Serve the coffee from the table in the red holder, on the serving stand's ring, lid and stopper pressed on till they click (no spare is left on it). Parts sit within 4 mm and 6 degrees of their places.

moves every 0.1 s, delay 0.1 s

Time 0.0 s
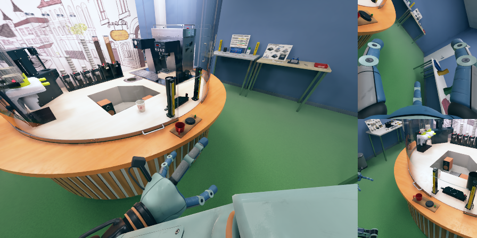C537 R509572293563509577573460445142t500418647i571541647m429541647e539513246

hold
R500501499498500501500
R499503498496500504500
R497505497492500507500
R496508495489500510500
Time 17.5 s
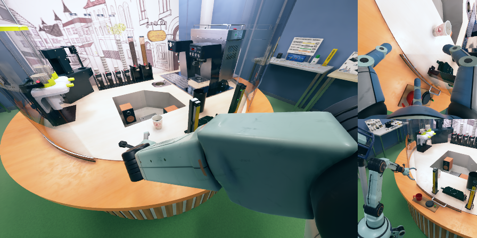C537 R469613337483570569574463556115t500434647i554535647m443533647e538516255

R548499512499500501500
R544499512499500501500
R538500512499500501500i500507499
R531500510499500501500
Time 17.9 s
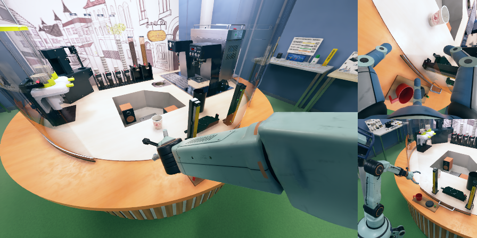C537 R485613340481570568573464558116t500434647i554538647m443533647e545514251

R525499509
R520499508500500500500i502501499
R514499507500500500500i503500499
R508499505i503499499
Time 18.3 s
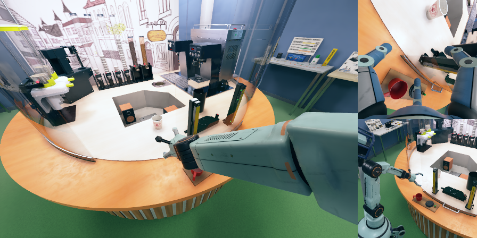C537 R495613343479571568572464559117t500434647i555538646m443533647e549513248

Ri501502500
R501500502i501501500
Ri502500500
hold
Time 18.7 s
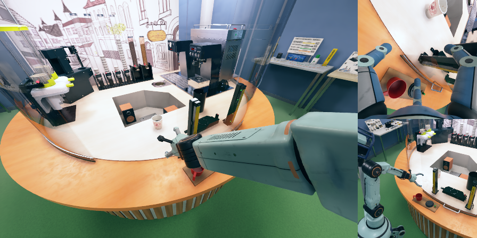C537 R496613343480571568572464559117t500434647i557536646m443533647e549513248

R500499501i501499500
R498498496
R494497489
R489496481i500499500
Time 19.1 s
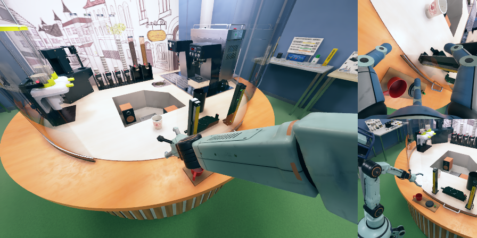C537 R495612341480571568573464559117t500434647i558535646m443533647e550513246

R485497477499501502500i499499500
R478501489499503504500
R472504507499505505500i499499500
R466506526500507505500
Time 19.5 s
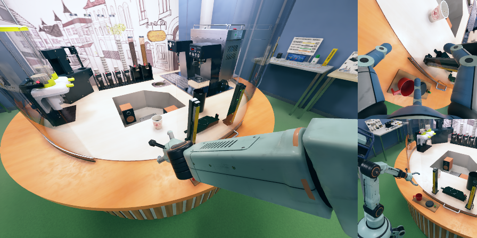C537 R486612337480570568577468556116t500434647i557534646m443533647e548513248

R464506539501507506500
R467506546502506505500
R471506550504506503500
R475506552507505501500
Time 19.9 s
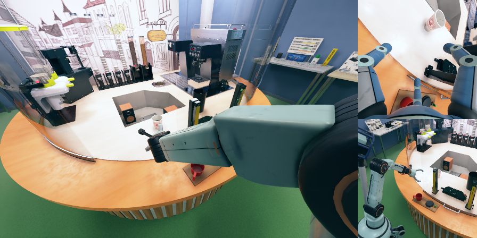C537 R472615355483568572584472547116t500434647i557533646m443533647e533520263

R478507554509504499500
R482507555510503497500
R485507556511503496500
R487506554512502496500
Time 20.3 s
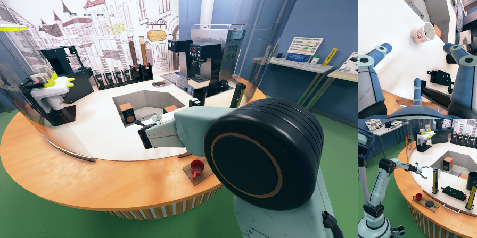C537 R463618379489558580585464538116t500434647i557533646m443533647e521532277

R488505550512502497500
R491504539509501498500
R494502525506501499500
R498500513504500499500
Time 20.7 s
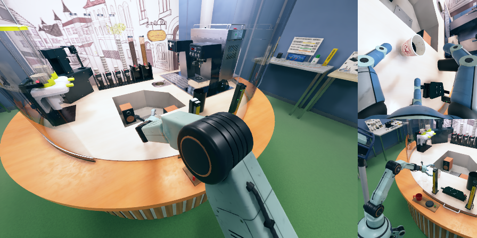C537 R459620396493549587585457531116t500434647i557533646m443533647e513544286

hold
R500500501501500500500
R500500500
R500501501
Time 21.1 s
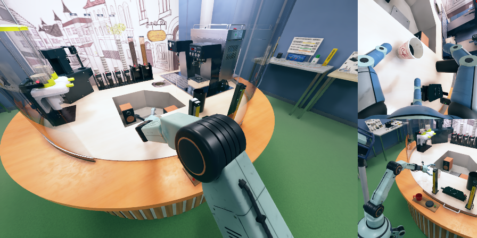C537 R458620397493547588584456530116t500434647i557533646m443533647e513545287

R501503506
R501507512
R501512521
R502516528
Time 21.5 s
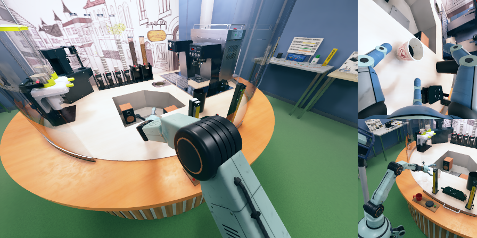C537 R458623402493547588584456530116t500434647i557533646m443533647e512549290

R501517531
R500515529
R499513524
R499511520
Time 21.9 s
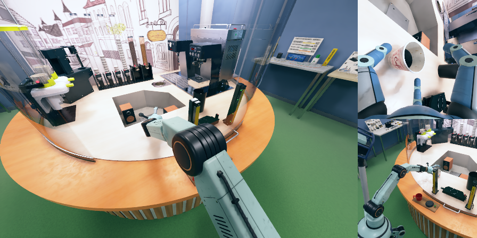C537 R458629414493547588584456530116t500434647i557533646m443533647e510561297

R499507514
R500504508
hold
hold
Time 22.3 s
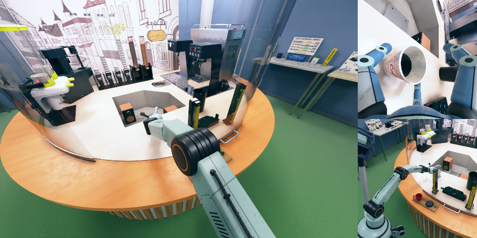C537 R458632418493547588584456530116t500434647i557533646m443533647e509566299

hold
R499500500
Rt500508501m506497501
Rt500511501m508495501
Rt500511501m508495501
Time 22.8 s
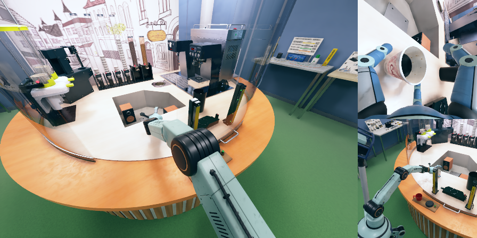C537 R458632418493547588584456530109t500440647i557533646m447531647e509566299

Rt500510500m508495500
Rt500507500m508495500
Rt500506499m508496500
Rt500505499m506496499
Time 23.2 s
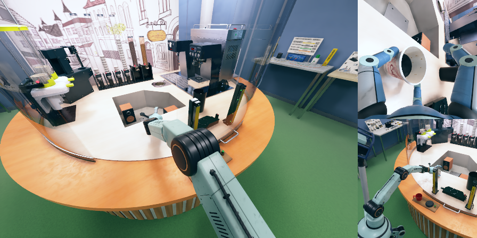C537 R458632418493547588584456530095t500450647i557533646m456525648e509566299

Rt500505499m505497499
Rt500506499
Rt500507499m503498499
Rt500507498m504498499
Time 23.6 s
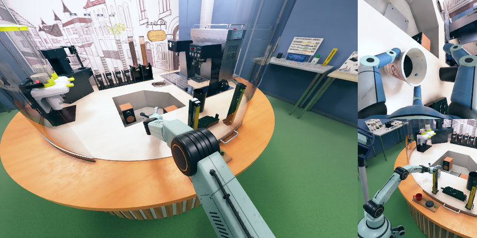C537 R458632418493547588584456530090t500455646i557533646m459524647e509566299

Rt500506499m506496499
Rt500503500m507495499
R500499500t500500501m506493499
R500497500t500498501m506493499
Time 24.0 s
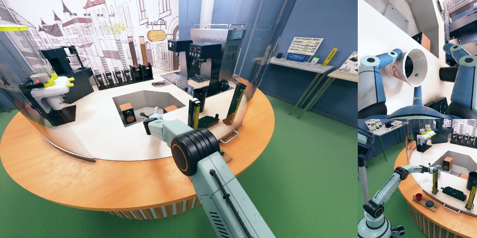C537 R458632418493547588584456530089t500455646i557533646m461524646e509566299

R501495498
R502492493500502500500
R503490487500504500500
R505487479500507500500
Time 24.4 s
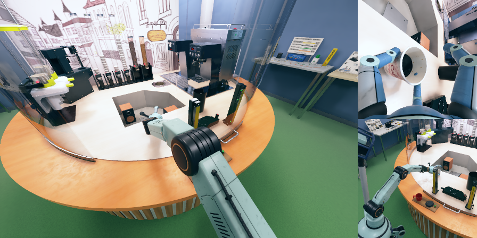C537 R459629415495547588585456528089t500452647i557533646m462521646e509562297

R507486471500509500500
R509487463500510500500
R511489457499510500500
R511489455499510500500
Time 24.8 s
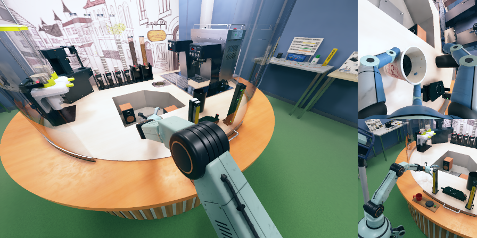C537 R463624403505547588588456518089t500452647i557533646m463521646e509554292

R512490454499510500500
R512492452499508500500
R512493452500507500500
R511493453500506500500
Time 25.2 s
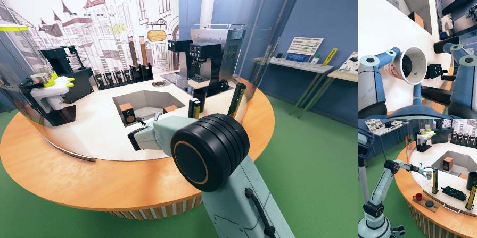C537 R469619380517546587590456506088t500452647i557533646m463520646e512539280

R511494453499505499500
R513494452499505499500
R515494453499505500500
R517494454499504500500
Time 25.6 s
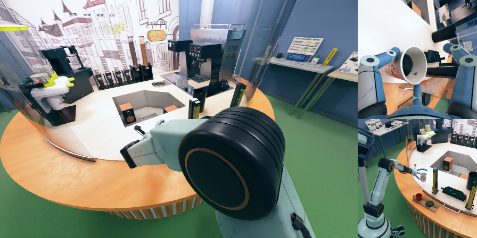C537 R475616360522547586590456501088t500452647i557533646m463520646e517530271

R519494455499504500500
R522495456499505500500
R524496459500506500500
R528496461500507499500
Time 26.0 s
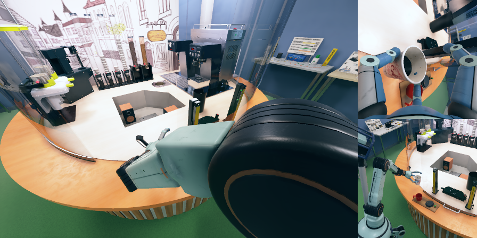C537 R485614341527547584590456496088t500452647i557533646m463520646e523523262

R531496463499508499500
R535498466499509500500
R537499469499509500500m497504501
R538500471499510500500t500503499m496506501
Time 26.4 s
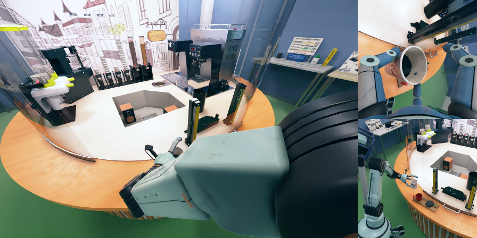C537 R500612327536547581589456486089t500452647i557533646m462521646e531518256

R536501474500510500500t500504499m496507501
R532502479500508499500t500504499m497505500
R526502483499507499500m501501499
R519502489499506500500t500501500m504496499
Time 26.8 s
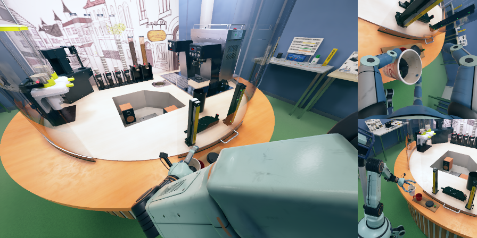C537 R514613317545547576586456476092t500456646i557533646m457528647e537515252

R512502493499504500500
R506501497
R502500498500501500500
hold
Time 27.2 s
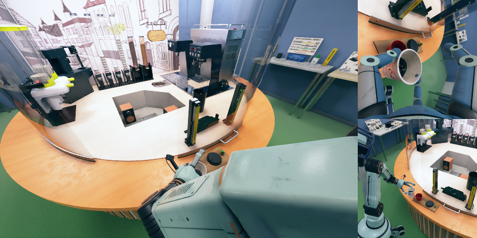C537 R518613315548547574586456473091t500454646i557533646m458526646e538515252

hold
Rt500498501m505494500
Rm504493500
Rt500498501m504492500
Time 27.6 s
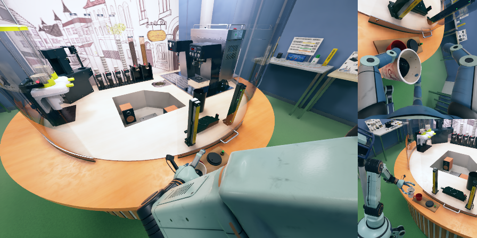C537 R518613315548547574586456473092t500451647i557533646m460523647e538515252

Rt500501500m505492499
Rt500505499m506494499
Rt500507499m507496499
hold
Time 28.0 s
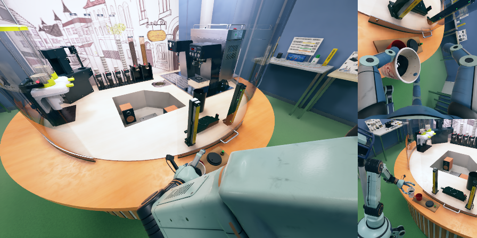C537 R518613315548547574586456473091t500451647i557533646m460521647e538515252

hold
hold
hold
hold
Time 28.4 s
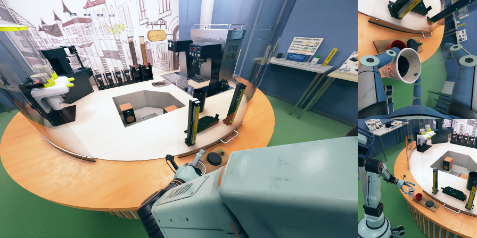C537 R518613315548547574586456473090t500452647i557533646m461522647e538515252

hold
hold
hold
R501497503
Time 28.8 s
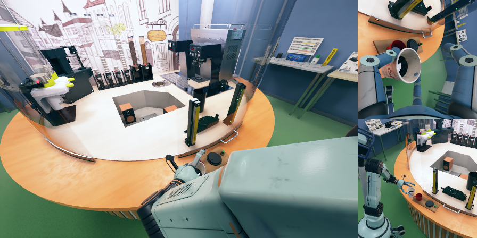C537 R518613315548547574586456473089t500452647i557533646m461522647e538515252

R502494507
R505493514
R507494521
R509496527
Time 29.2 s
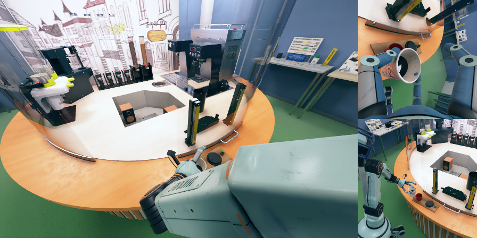C537 R520611321548547574586456473089t500453647i557533646m462521647e540515252

R510499529
R509501526
R507504521
R504509513
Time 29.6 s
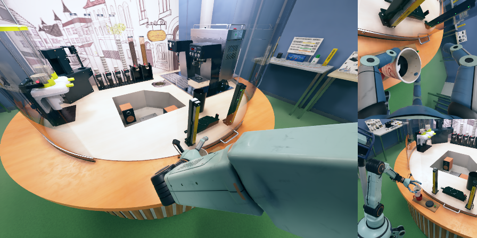C537 R523612332548547574586456473089t500453647i557533646m462521647e540516255

R501513505501500499500
R500516500502499499500
R499518498503499500500
R499519497503500500500
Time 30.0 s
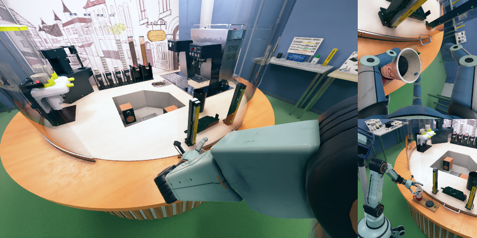C537 R524618334548545575585456472089t500453647i557533646m462521647e535518259

R499519496503500499500
R499517497502500499500
R499514498502500499500
R500509499
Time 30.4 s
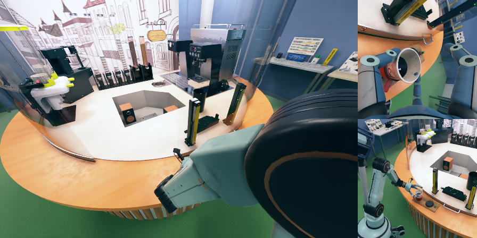C537 R523625332549542577585456470089t500453647i557533646m462521647e528522265

R500506500
hold
hold
hold
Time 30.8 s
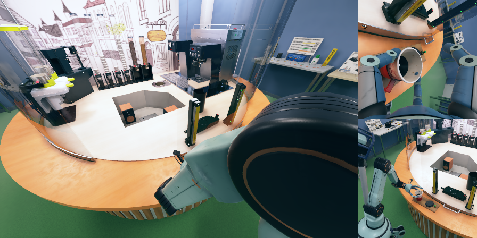C537 R523627332549541577585456470087t500453647i557533646m464522646e527523266

hold
R500501500t500499500m498500500
Rt500499500m500500501
Rt500498500i502501500m498501500
